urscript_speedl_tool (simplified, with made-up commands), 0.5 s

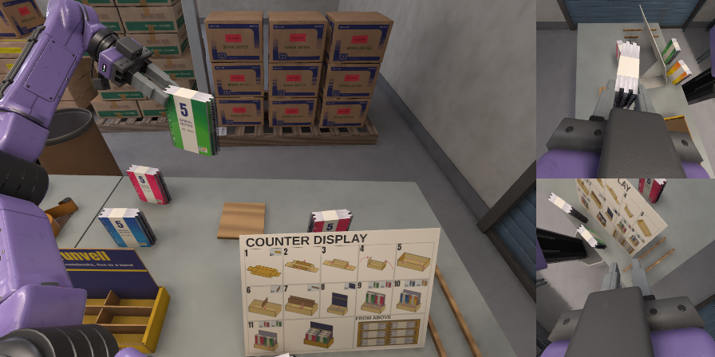R 367 266 163, -36 91 22, 52 0 85, 22. L -216 231 524, 78 58 -21, -29 5 -96, 34. Base. Head 26 43. Camera 699, 0 68 74, 100 0 0

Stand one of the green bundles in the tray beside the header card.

right: speedl(in_tool([0.000, 0.000, 0.000, 0.00, 0.00, 0.00]), a=5)
right: rq_move(195)
left: speedl(in_tool([0.000, 0.000, 0.000, 0.00, 0.00, 0.00]), a=5)
left: rq_move(191)
set_base([0.000, 0.000, 0.620])
set_head([0.00, 0.00])
